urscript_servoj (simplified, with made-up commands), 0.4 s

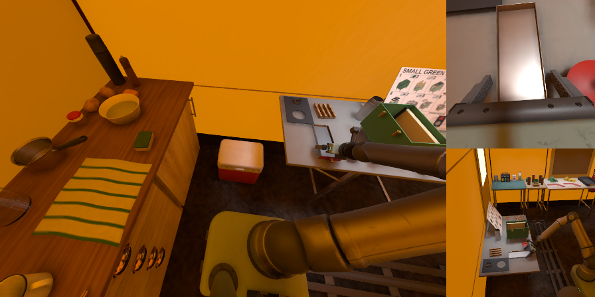R joints 77 47 43 114 -2 2 -50, 518 -324 23, 63 0 -78, 0 -100 0, 106. Torso joints 387. Base. Camera 4 159 667, 56 8 -82, 13 -99 0
servoj([1.3521, 0.8181, 0.7474, 1.9826, -0.0392, 0.0378, -0.8712])
rq_move(9)
set_torso([0.387])
set_base([0.000, 0.000, 0.0000])

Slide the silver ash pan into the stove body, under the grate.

servoj([1.3377, 0.8253, 0.7374, 1.9746, -0.0392, 0.0322, -0.8689])
